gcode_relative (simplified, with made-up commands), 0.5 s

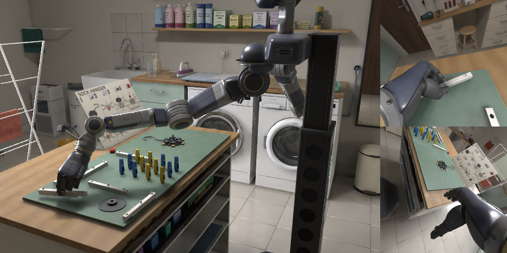R 270 -401 173, 0 0 -100, 71 71 0, 96, tips 15 -12 123, 21 106 124, 4 106 125, -13 107 122, -28 104 102. L 608 603 47, 33 10 -94, 30 -95 0, 1, tips 15 -35 124, 16 -59 125, 6 -44 70, -10 -40 62, -21 -40 56. Base. Camera -249 1390 603, 42 -86 -30, -90 -43 -1

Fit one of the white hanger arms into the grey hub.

T1 G91 G1 X-0.1 Y-0.8 Z-0.3
T2 G91 G1 X2.0 Y-104.6 Z66.8 A0.1 B-0.2 C-6.9 S0.0
T2 M100 (index) -0.8 -1.8 0.1
T2 M100 (middle) 0.1 -0.3 -4.2
T2 M100 (ring) 0.2 -0.9 -4.1
T2 M100 (little) -1.1 -0.9 -2.6
